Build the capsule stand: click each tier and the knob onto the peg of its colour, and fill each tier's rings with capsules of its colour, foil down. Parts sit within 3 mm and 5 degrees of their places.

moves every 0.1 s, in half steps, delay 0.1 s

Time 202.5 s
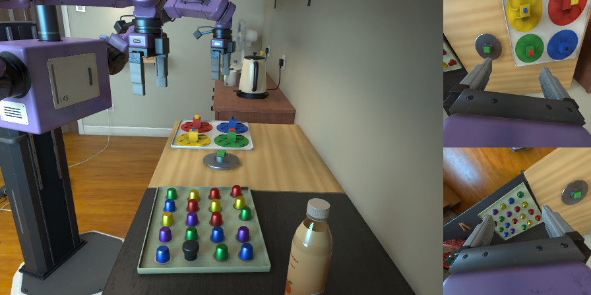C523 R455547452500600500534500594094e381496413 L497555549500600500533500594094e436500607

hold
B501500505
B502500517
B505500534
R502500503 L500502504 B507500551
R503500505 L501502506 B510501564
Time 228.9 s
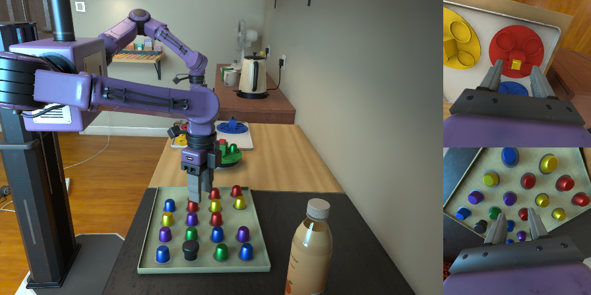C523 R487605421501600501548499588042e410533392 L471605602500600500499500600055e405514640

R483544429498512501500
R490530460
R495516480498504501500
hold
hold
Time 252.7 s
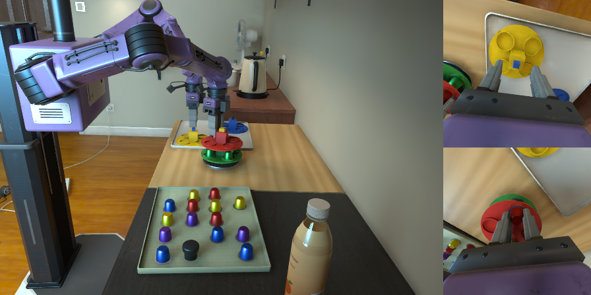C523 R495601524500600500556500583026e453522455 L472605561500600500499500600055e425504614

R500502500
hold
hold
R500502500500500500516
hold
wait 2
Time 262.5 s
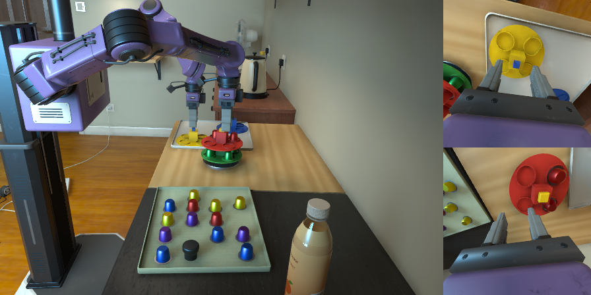C523 R503587496501600500513500599042e447514438 L472605561500600500499500600055e425504614

R448542359499548503500
R448548359500548500500
R448552359498548501500
R449558360500548500500
R450560362499548503500
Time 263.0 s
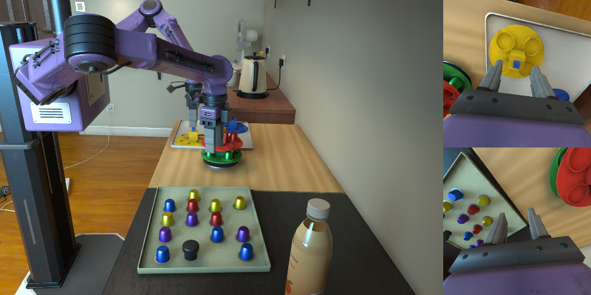C523 R494594470501600500542500591042e436517416 L472605561500600500499500600055e425504614

R449564365499546503500
R452566370499544503500
R455568378498542501500
R462564397498536501500
R471556420498528501500
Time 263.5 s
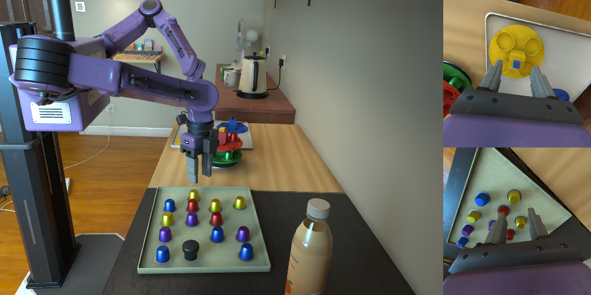C523 R485606445500600500566500575042e421525399 L472605561500600500499500600055e425504614

R481540449500518500500
hold
hold
hold
hold
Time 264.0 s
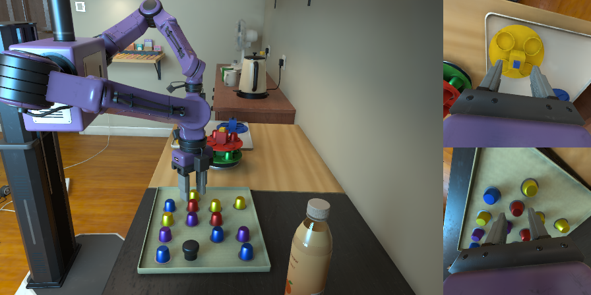C523 R482612437500600500574500568042e414531394 L472605561500600500499500600055e425504614

hold
hold
hold
R501498502
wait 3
R498516501
R498532501
R498544501
R500544500
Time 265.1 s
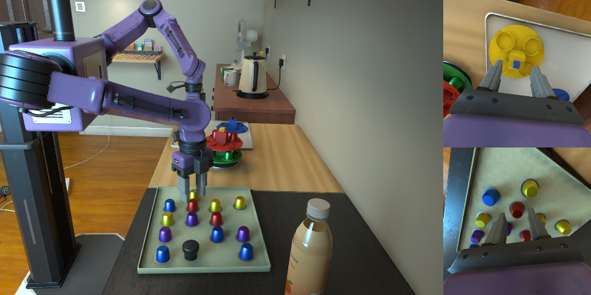C523 R482614437500600500574500568042e415531394 L471605561500600500499500600055e425504614

R500532500
hold
hold
hold
hold
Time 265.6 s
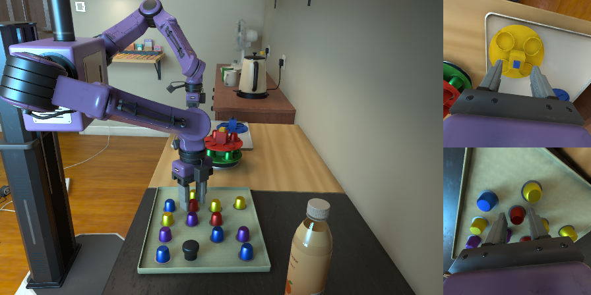C523 R482619437500600500574500568042e417532395 L472605561500600500499500600055e425504614

R500500500498500501482
hold
hold
R500500500500500500500
R500496500
R500476500
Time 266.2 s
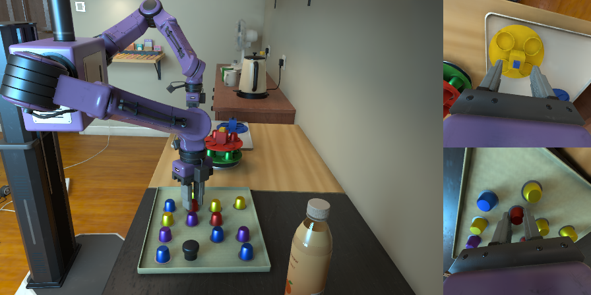C523 R482619437500600499574501568026e417532395 L472605561500600500499500600055e425504614

R500450504
R503424524500492500500
R505410548500484500500
R508410579500472500500
R511420603500464500500
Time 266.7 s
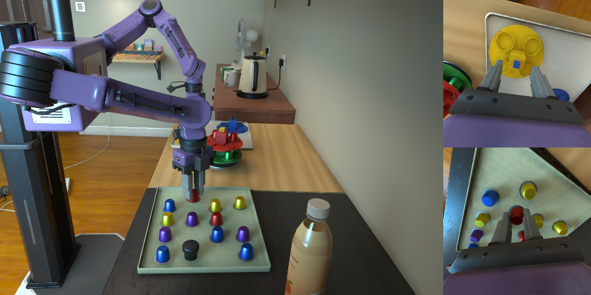C523 R482611439500600500572500570026e416530395 L471605561500600500499500600055e425504614

R514432620500456500500
R514442629500452500500
R516450635500450500500
R515456638500448500500
R516462640501446502500
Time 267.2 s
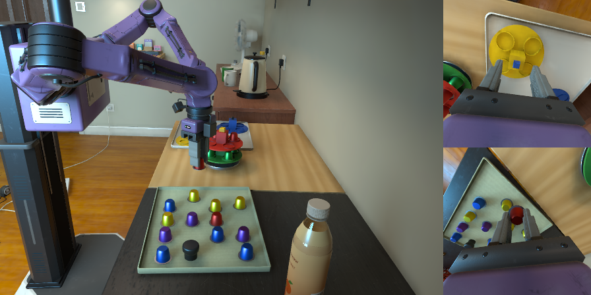C523 R485597460500600499551501586026e426519405 L472605561500600500499500600055e425504614

R516466640501446502500
R514470641503448501500
R514472641502448499500
R515478638502450499500
R516484632502452499500
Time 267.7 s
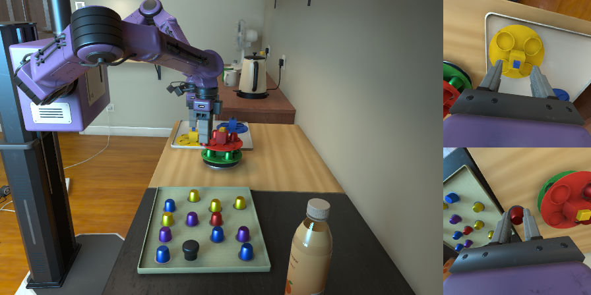C523 R488591486500600499519501598026e438513422 L472605561500600500499500600055e425504614

R514494613502460499500
R511502589502468499500
R506506557502480499500
hold
hold
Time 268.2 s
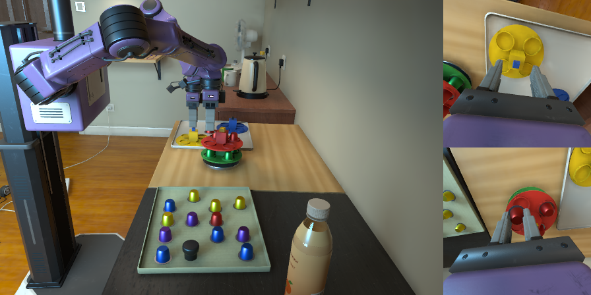C523 R490590506500600499494501600026e446513438 L472605561500600500499500600055e425504614

hold
hold
R500522500
R500544500
R499556498
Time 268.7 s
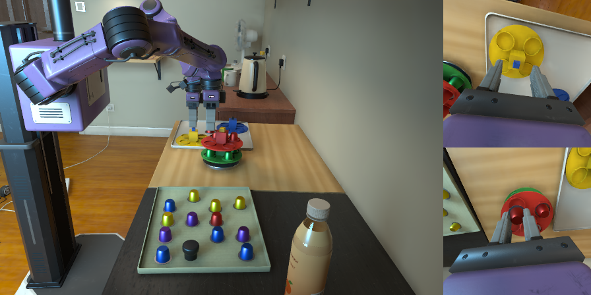C523 R490591508501600500492500600026e447513439 L471605561500600500499500600055e425504614

R500556500
R500544500
R500534500
R499522498
hold
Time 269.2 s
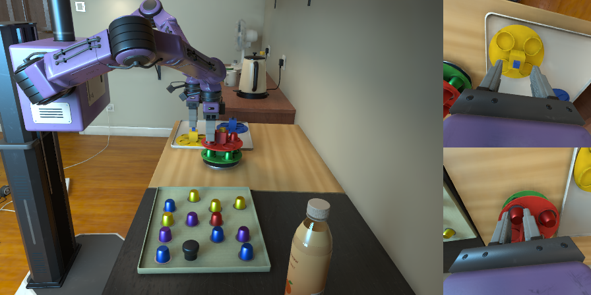C523 R490600508500600500492500600026e449517440 L472605561500600500499500600055e425504614

hold
hold
R500502500500500500516
hold
R500500500
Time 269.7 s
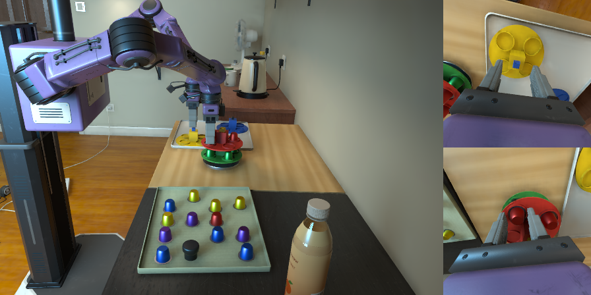C523 R490601508500600500492500600042e449518440 L472605561500600500499500600055e425504614

hold
R500494500
R500472500
R501448490
R504442456500504500500
R508454412500512500500
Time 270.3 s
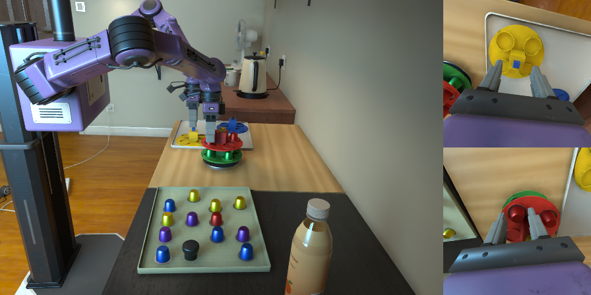C523 R490598508501600500492500600042e449517439 L472605561500600500499500600055e425504614

R511478374500520500500
R514500352501528502500
R512516346499532503500
R511524344499534503500
R511530344498536501500
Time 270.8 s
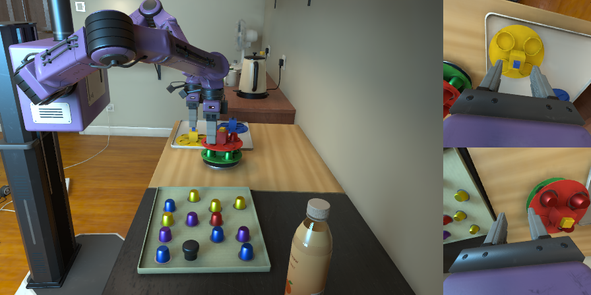C523 R492594487500600501504499600042e441515424 L472605561500600500499500600055e425504614

R511532344498538501500
R513536343500540500500
R514538345500540500500
R514542345499538498500
R513544347498538501500
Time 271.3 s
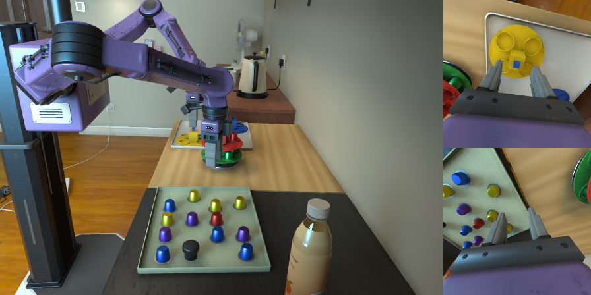C523 R495600458500600501528499596042e431521408 L472605561500600500499500600055e425504614

R511546351498536501500
R511546358498534501500
R509546378498530501500
R506544405497522499500
R503530440497514499500
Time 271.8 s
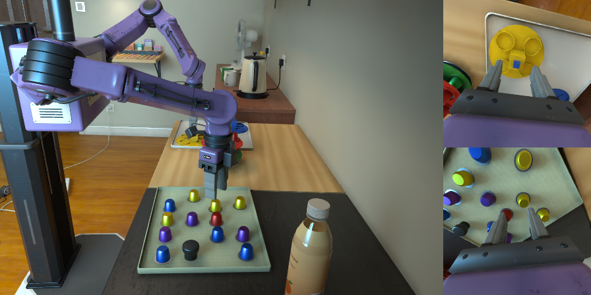C523 R497608431500600501550500587042e423527400 L472605561500600500499500600055e425504614

R502518468
hold
R501502497500502500500
hold
hold
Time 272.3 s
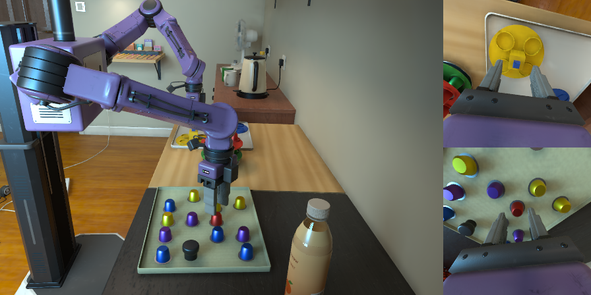C523 R498612423500600500555500584042e422529399 L472605561500600500499500600055e425504614

R500516500
R500532500
R500544500
R500544500
R500532500
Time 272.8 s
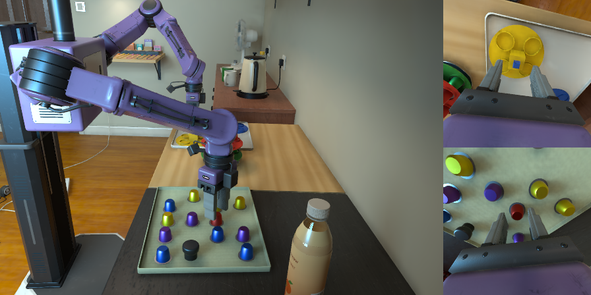C523 R498616423500600500555500583042e423530399 L472605561500600500499500600055e425504614

hold
hold
hold
hold
R500500500500500500482
hold
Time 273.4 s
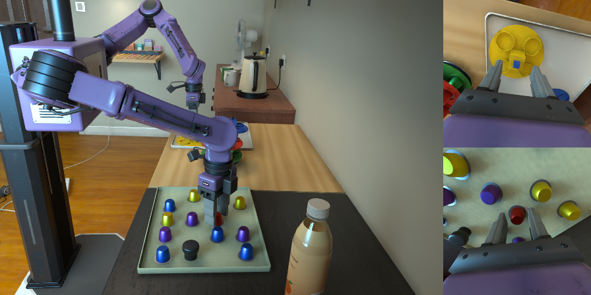C523 R498619423500600500555500583042e424532400 L472605561500600500499500600055e425504614

hold
hold
R498496501
R500474504
R502450515
R505428544
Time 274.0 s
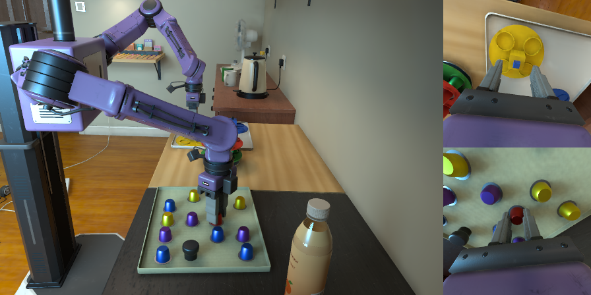C523 R498619423500600500555500583026e424531399 L472605561500600500499500600055e425504614

R509418576
R511420608
R513428627
R513436639
R513444642
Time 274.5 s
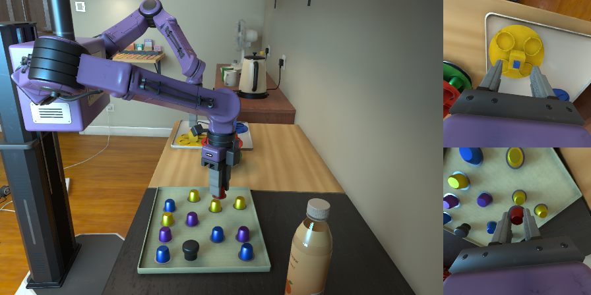C523 R499605436500600500555500583026e427525403 L472605561500600500499500600055e425504614

R514450643
R513454646
R514458648
R513462651
R513466651
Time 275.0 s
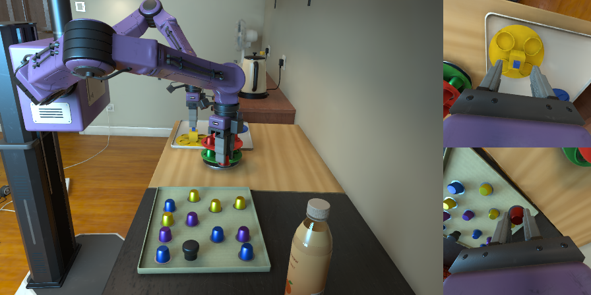C523 R502595463500600499555501583026e437518416 L472605561500600500499500600055e425504614

R515470650502500499500
R514474648
R514480643
R511490624
R509498597
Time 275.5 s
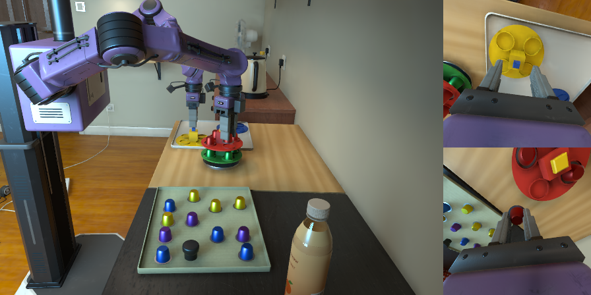C523 R505590491500600499555501583026e446516434 L472605561500600500499500600055e425504614

R505504560
R502502531
hold
hold
hold
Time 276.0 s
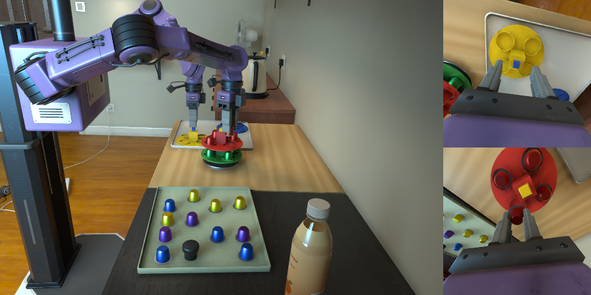C523 R506590503500600500555500583026e450517443 L472605561500600500499500600055e425504614

R500524500 L500530500
R500544500 L500560500e525528492
R500558500 L502582499e535538488
R502558499 L501582497e534540487
R502546499 L501560497
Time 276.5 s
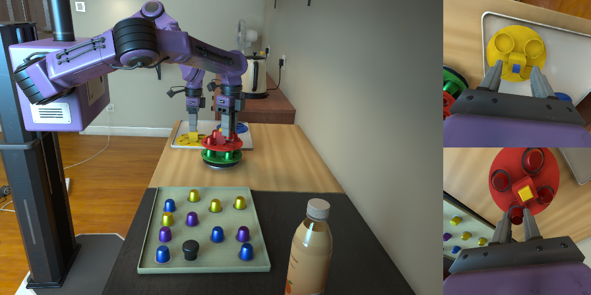C523 R506594503500600500555500583026e451519443 L472611561499600500499500600055e428507613

R500534500
R500520500
L500504500
R500504500
hold
